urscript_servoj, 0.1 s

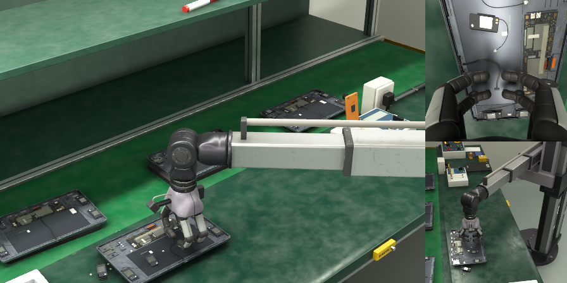R joints -90 220 220 2 -87 51, 43 932 22, -3 4 -100, 78 63 0, 17, tips 18 -17 131, 18 16 130, -18 17 131, -18 -16 131. Torso joints 698. Camera -1164 749 978, 87 8 -49, 8 -100 -2
servoj([-1.5696, 0.220, 0.220, 0.0325, -1.5270, 0.8859])
rq_move(221)
set_thumb([0.018, -0.017, 0.131])
set_index([0.018, 0.016, 0.130])
set_middle([-0.018, 0.017, 0.131])
set_ring([-0.018, -0.016, 0.131])
set_torso([0.698])

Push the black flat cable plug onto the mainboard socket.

servoj([-1.5693, 0.221, 0.220, 0.0336, -1.5268, 0.8863])
set_thumb([0.018, -0.017, 0.130])
set_index([0.018, 0.016, 0.131])
set_ring([-0.018, -0.017, 0.131])
set_torso([0.695])
